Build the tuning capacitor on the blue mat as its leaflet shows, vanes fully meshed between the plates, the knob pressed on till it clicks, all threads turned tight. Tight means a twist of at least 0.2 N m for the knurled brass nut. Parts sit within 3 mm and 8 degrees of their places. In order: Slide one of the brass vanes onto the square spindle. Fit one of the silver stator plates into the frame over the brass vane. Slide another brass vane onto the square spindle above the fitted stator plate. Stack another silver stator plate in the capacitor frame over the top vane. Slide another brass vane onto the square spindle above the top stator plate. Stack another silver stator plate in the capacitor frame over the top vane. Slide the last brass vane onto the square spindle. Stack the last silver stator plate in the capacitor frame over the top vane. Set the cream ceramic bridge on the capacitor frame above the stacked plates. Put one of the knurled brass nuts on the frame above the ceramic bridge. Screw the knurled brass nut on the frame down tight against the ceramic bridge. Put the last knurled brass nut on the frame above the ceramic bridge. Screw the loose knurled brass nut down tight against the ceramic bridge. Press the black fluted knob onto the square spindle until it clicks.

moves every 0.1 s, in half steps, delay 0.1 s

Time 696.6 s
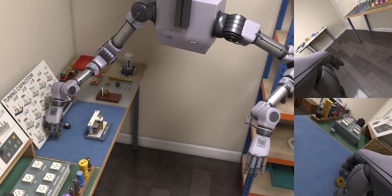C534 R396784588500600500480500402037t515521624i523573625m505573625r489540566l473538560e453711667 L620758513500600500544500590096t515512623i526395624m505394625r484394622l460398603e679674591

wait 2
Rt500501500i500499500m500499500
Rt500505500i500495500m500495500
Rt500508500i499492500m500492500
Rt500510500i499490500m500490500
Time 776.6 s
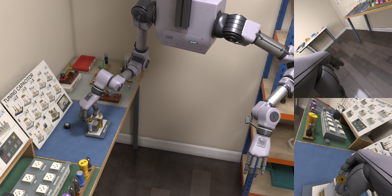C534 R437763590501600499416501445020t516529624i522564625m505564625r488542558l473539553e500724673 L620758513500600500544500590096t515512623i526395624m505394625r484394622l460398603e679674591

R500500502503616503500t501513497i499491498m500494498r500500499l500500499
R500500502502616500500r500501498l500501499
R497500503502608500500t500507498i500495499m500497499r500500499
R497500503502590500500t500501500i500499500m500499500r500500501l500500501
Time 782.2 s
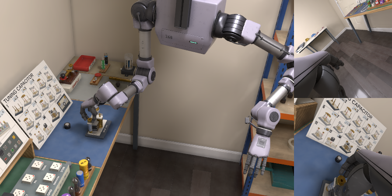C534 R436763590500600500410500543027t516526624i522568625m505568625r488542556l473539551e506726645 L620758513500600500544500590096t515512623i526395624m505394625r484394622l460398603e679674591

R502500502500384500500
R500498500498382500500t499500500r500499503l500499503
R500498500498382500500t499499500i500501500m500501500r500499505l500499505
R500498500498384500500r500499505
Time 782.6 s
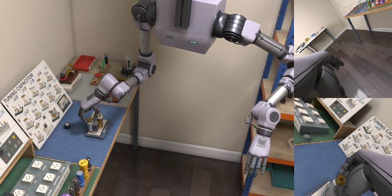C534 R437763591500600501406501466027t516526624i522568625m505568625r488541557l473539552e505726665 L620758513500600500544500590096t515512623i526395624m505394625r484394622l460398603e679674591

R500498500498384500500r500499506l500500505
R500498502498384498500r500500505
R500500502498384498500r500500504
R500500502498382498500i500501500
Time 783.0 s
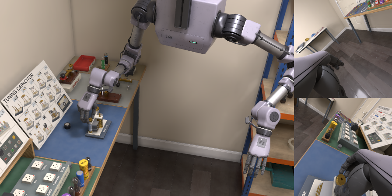C534 R437763591499600501461501408029t516525624i522569625m505569625r489540564l473538558e481718685 L620758513500600500544500590096t515512623i526395624m505394625r484394622l460398603e679674591

R500500500499384496500
R500498500499382496500
R498496500499384496500
R500496500498392498500t499502500i500499500m500498500l500499501
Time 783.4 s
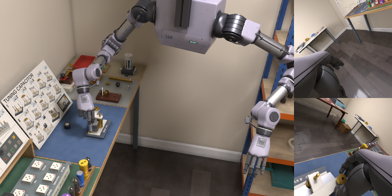C534 R437763591499600501542501409030t516525624i523569625m505569625r489540566l473538559e456706685 L620758513500600500544500590096t515512623i526395624m505394625r484394622l460398603e679674591

R500496498498410498500t499504500i500497500m500496500
R502498500500440498500
Rt500503500i500497500m500496500
R500500502502506498500t500499500i500501500m500501500
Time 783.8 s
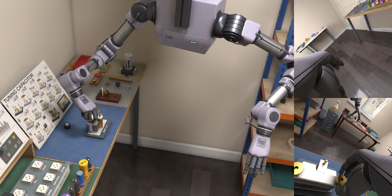C534 R437763591499600499587500451024t515528624i522567625m505566625r489540566l473537560e452710671 L620758513500600500544500590096t515512623i526395624m505394625r484394622l460398603e679674591

R500500500502538498500t501503499i500499500m500499499l500500499
R500502502502566500500t501505499m500498499r500500497l500500497
R500502502500592500500t501507499i500497500m500496499
R502500500500610500500t500507499i500497499r500500497
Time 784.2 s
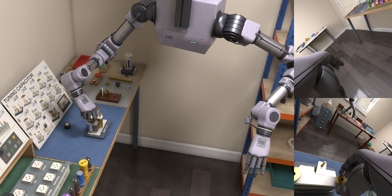C534 R436763591500600501575501434022t515530624i522567625m505566625r489540565l473537559e452708676 L620758513500600500544500590096t515512623i526395624m505394625r484394622l460398603e679674591

R502500500498616500500i500495499m500494499r500500497l500500498
R502500498498616502500t501508498m500493498l500500498
R500500498498616502500t502509498i500494499r500500497l500500498
R500500498500618502500t502510497r500501497l500500498
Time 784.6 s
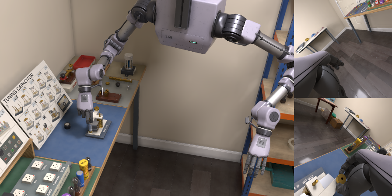C534 R437763591501600501505501400019t514531624i522566625m505565625r489540561l473537556e464709689 L620758513500600500544500590096t515512623i526395624m505394625r484394622l460398603e679674591

R498500498500618502500t502512496i499493498m500493497l500501498
R498500498500616502500m500493498r500501497l500501498
R498500500502618502500m500494498r500501498l500501498
R498500500502618502500
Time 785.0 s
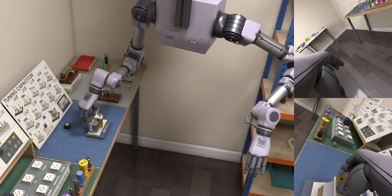C534 R437763591501600499430500429018t515531624i522565625m505563624r488541558l473538553e494722679 L620758513500600500544500590096t515512623i526395624m505394625r484394622l460398603e679674591

R498500500502618502500
R496500499504618501500t501514497r500501499l500501499
R496500499504616501500
R496500501502610500500t501509498i500497499m500498499
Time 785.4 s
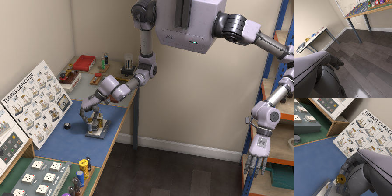C534 R437763590501600499400501504018t515530624i522564625m505562624r488542556l473539552e508726656 L620758513500600500544500590096t515512623i526395624m505394625r484394622l460398603e679674591

R498500502502590502500t501502499i500501500m500499500r500499501l500499500
R498498502504562501500t501500499m500501500r500499501l500499501
Ri500502500m500501500
R498500502502496500500t501501500i500502500m500502500
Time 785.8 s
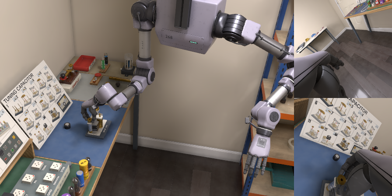C534 R437763590500600500421500562021t514528624i522564624m505562625r488542557l473538552e504726641 L620758513500600500544500590096t515512623i526395624m505394625r484394622l460398603e679674591

R500500502500462500500t501500500i500502500m500502500
R500500500500434500500t501499500i500502500m500503500
R500502500500410500500t501500499
R502502502500392500500
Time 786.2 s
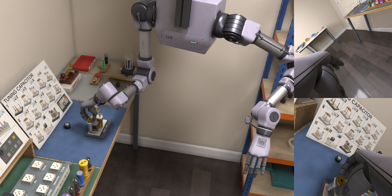C534 R436763590500600500410500543025t515526624i522567624m505565624r488542557l473538552e506726645 L620758513500600500544500590096t515512623i526395624m505394625r484394622l460398603e679674591

R502500502500382500500
R500498502498382500500
R500498500498382500500m500501500r500500501l500500501
R500498500498382500500t500499501i500501501m500502501r500499505l500499504
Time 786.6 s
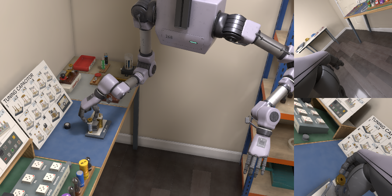C534 R436763591500600501406500467026t515526623i522567624m505566624r488542557l473538552e505726665 L620758513500600500544500590096t515512623i526395624m505394625r484394622l460398603e679674591

R502498500498382500500m500502501r500499505l500499504
R500498500498384498500t500499501i500501501m500502501r500499506l500500505
R500498502498382498500i500501500r500499505l500500503
R500500502498384498500t500499500m500501500l500500503
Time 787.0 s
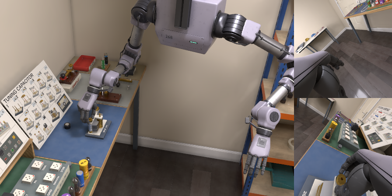C534 R437763591499600501462501408028t515525624i522569625m505568625r489541562l473537557e481717686 L620758513500600500544500590096t515512623i526395624m505394625r484394622l460398603e679674591

R502500502498384498500
R500498500498384498500r500500501
R498496500500382498500
R498496498501390496500t500503500i500498500m500497500
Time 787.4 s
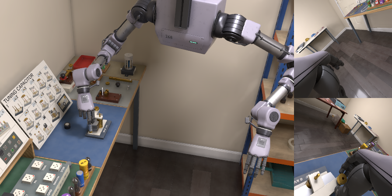C534 R437763591499600501542501409030t515524624i522569625m505569625r489540566l473537559e456706686 L620758513500600500544500590096t515512623i526395624m505394625r484394622l460398603e679674591

R502498498499408496500t500505500i500495500m500495500
R502498498499440496500
Rt500501500i500499500m500499500
R500500502502506500500t500504499i500499500m500498499r500500499l500500499
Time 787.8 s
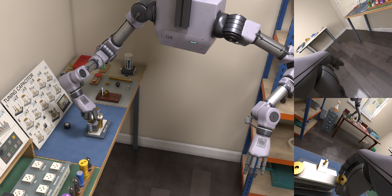C534 R437763591500600499587500451023t515528624i522566625m505566626r489540566l473537559e452710670 L620758513500600500544500590096t515512623i526395624m505394625r484394622l460398603e679674591

R500500502502538500500t501508498i500497499m500496498r500500497l500500497
R500500502502566500500t500504499i500498499m500497499
R500500502500594500500t501504499i500498499m500497499r500500497
R500500500500610500500t501505499i500497499m500496498r500500497l500500498
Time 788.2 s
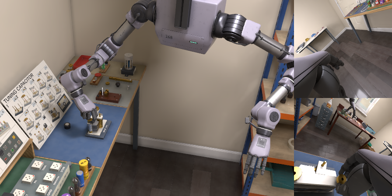C534 R436763591500600501575501434020t515531624i522565625m505565625r489540564l473537557e452708676 L620758513500600500544500590096t515512623i526395624m505394625r484394622l460398603e679674591

R500500500498614500500t501506498i500496499m500495498l500500498
R500500498498618502500t501507498i500495499m500494498r500500497l500500498
R500500498498618502500t500508498i500494499r500501497l500500498
R500500498500616502500t500509497l500501498
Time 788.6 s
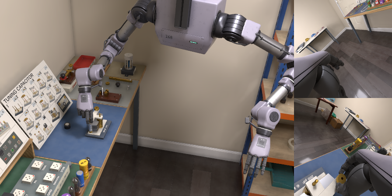C534 R437763591501600501505501400019t516531623i522566625m505565625r489540560l473537555e464709689 L620758513500600500544500590096t515512623i526395624m505394625r484394622l460398603e679674591

R498500500502618502500t500511497i499493498m500494498r500501498l500501498
R498500500502616502500r500501498l500501498
R496500499502618502500m500494498
R496500501502616502500
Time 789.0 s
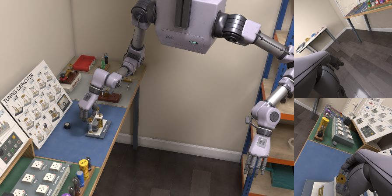C534 R437763591501600500430501429018t515531623i522565625m505564625r488541557l473538552e494722678 L620758513500600500544500590096t515512623i526395624m505394625r484394622l460398603e679674591

R496500501503618503500t501512497r500501499l500501499
R496500501503620503500
R496500501502616502500
R495500503502608500500t501508498i500497499m500497499
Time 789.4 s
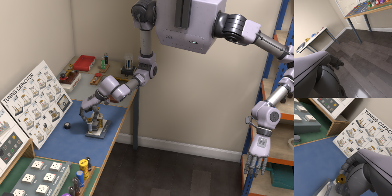C534 R437763590501600499400501504018t515530624i522564625m505563625r488542556l472539551e508726656 L620758513500600500544500590096t515512623i526395624m505394625r484394622l460398603e679674591

R495498503502586500500t500502500i500499500m500499500
R495498503504562501500t501500500i500501500m500501500
R497500503502530500500t501500500m500501500
Rt501500499i500502500m500502500
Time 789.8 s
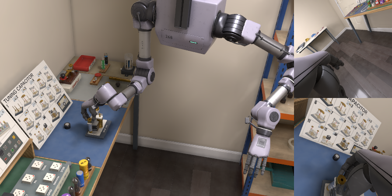C534 R436763590500600500422500562021t514528624i522564625m505563625r488543556l472540551e504726640 L620758513500600500544500590096t515512623i526395624m505394625r484394622l460398603e679674591

Ri500502500m500502500
Rt500499499i500503500m500503500
Ri500501500
hold
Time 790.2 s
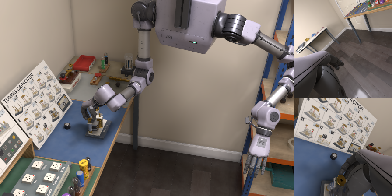C534 R436763591500600500425500566025t515526624i522566625m505565625r488543556l472540551e503726639 L620758513500600500544500590096t515512623i526395624m505394625r484394622l460398603e679674591

R500500500500498500500
R500498500500492500500t501501500
R500498500500472500500
R500500500500448500500
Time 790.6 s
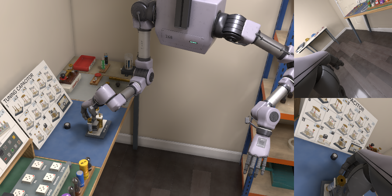C534 R436763591500600500423500564027t515525623i522567625m505567625r488543556l472540551e503726640 L620758513500600500544500590096t515512623i526395624m505394625r484394622l460398603e679674591

R502502500500420500500t500501500
R502502500500398500500
R502500502500386500500
R500500502500384500500m500501500r500499501l500499501
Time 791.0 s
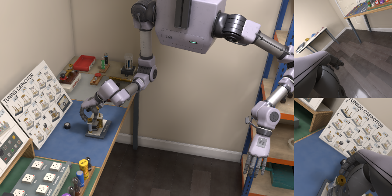C534 R436763590500600500401500517026t515526624i522567625m505567625r488543556l472540551e508726652 L620758513500600500544500590096t515512623i526395624m505394625r484394622l460398603e679674591

R500498500498384500500t500499500i500501500m500502500r500499505l500499504
R500498500498384500500t500499501i500502501r500497506l501498505
R500498502498384500500r500498506l500499505
R500500502498382500500t500499501r500499505l500499504
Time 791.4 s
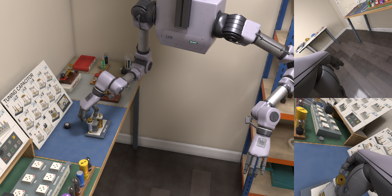C534 R437763590500600501420501440027t515526624i522568625m505568625r488541560l473538554e499724673 L620758513500600500544500590096t515512623i526395624m505394625r484394622l460398603e679674591

R500500502498384498500i500501500r500500504l500500503
R502498500498382498500
R500498500499382496500l500500501
R500498500499382496500r500500501l500500501
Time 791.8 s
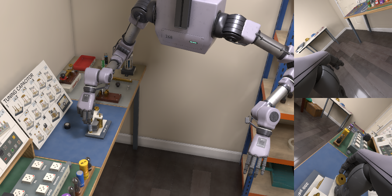C534 R437763591499600501490501400030t515525625i522569625m505569625r489540565l473537559e470712689 L620758513500600500544500590096t515512623i526395624m505394625r484394622l460398603e679674591

R498498500499382496500
R500498500498384498500t500502500i500499500
R500498500498400498500t500505500i500495500m500496501
R500498500501424496500
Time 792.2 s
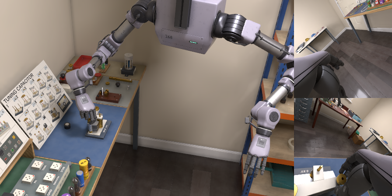C534 R436763591499600500568501426029t515525625i522569625m505569625r489540566l473537559e453707679 L620758513500600500544500590096t515512623i526395624m505394625r484394622l460398603e679674591

R500498500503458497500i500496500m500496500
R500498500502490498500t500505499i500498499m500499499r500500499
R500500502502524500500t500509497i500496499m500497498r500500497l500500498
R500500502500552500500t501514496i500494498m500496498
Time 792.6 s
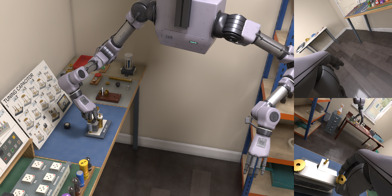C534 R437763591500600500587500451021t515529625i522565625m505566625r489540566l473537559e453710671 L620758513500600500544500590096t515512623i526395624m505394625r484394622l460398603e679674591

R500500500500580500500m500495498r500500497l500500497
R500500500500602500500t502512497i499493498m500494498r500500497
R500500500500612502500l500500498
R500500498498616502500i499492498r500500497l500500498
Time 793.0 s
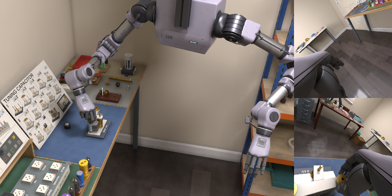C534 R437763591500600501553501416019t515532624i522565625m505565625r489540562l473538557e454706683 L620758513500600500544500590096t515512623i526395624m505394625r484394622l460398603e679674591

R500500498498616502500r500500497l500500498
R498500498500618502500
R498500498500618502500t501510497i499493499m500496499r500501497l500501498
R497500497500620502500t501509497i500494498l500501498
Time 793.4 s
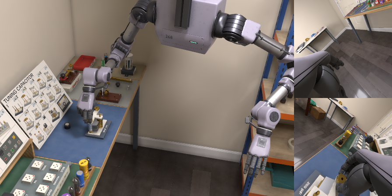C534 R437763591501600500475501403018t515531624i522565625m505564625r489540559l473537554e475714688 L620758513500600500544500590096t515512623i526395624m505394625r484394622l460398603e679674591

R496500499502618502500t501509498i500496499m500498500l500501498
R496500499504616501500t501507498i500497499m500499500r500501499l500501498
R496500501504616501500i500497499r500502499
R496500501503616503500l500501499
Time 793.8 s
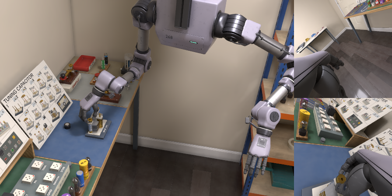C534 R437763590501600499411501455019t515530624i522565625m505564625r488541557l473539552e502725670 L620758513500600500544500590096t515512623i526395624m505394625r484394622l460398603e679674591

R496500501503616503500r500501500
R496500499502614500500m500499499
R496500501502600500500t500503500i500499500
R496498501502578500500t501500500i500501500m500501500
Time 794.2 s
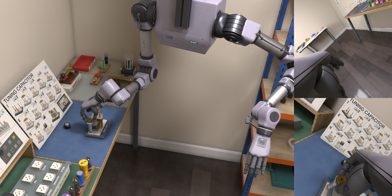C534 R437763590500600499406501534020t515529624i522564625m505564625r488543556l472540551e508726648 L620758513500600500544500590096t515512623i526395624m505394625r484394622l460398603e679674591

R497498503502544498500t501500500
R498500502502512498500t501500500i500502500m500502501
R498502502502476498500i500502500m500502500
R500502500502448498500t501499499i500503500m500503500
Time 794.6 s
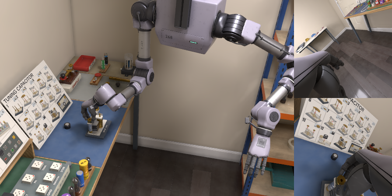C534 R436763590500600499423500564024t515526625i522565625m505564625r488543556l472540551e503726640 L620758513500600500544500590096t515512623i526395624m505394625r484394622l460398603e679674591

R500502502500420500500t501498499m500503500
R502502502500398500500i500501500
R502500502500384500500t500499500
R500498500500382500500m500501500r500499501l500499501
